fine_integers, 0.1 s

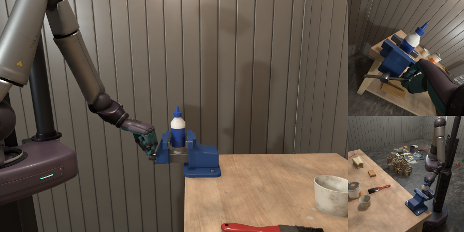R 120 429 85, 15 15 -98, 69 69 21, 0, tips 16 42 123, 24 54 127, 6 47 124, -10 41 61, -22 40 55. Camera 798 -53 393, -73 65 -22, 67 74 -3
11975,42884,8489,11705,28123,2991,0,1560,4186,12350,2403,5430,12688,576,4673,12369,-982,4132,6053,-2151,4042,5485

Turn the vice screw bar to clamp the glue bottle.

10037,44701,10854,11641,28019,3264,29,1841,6726,11133,1863,3304,11782,497,3696,11753,-986,4186,5804,-2148,4147,5289
